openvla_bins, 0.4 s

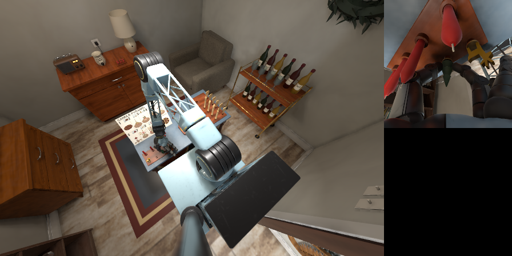R -260 204 1143, -2 76 65, 98 13 -12, 19, tips 0 -24 175, 30 118 162, 0 19 177, -30 117 163. Camera 1151, 0 -49 -87

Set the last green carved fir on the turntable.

131 113 109 128 122 117 7 128 129 128 128 120 133 128 128 128 128 124 131
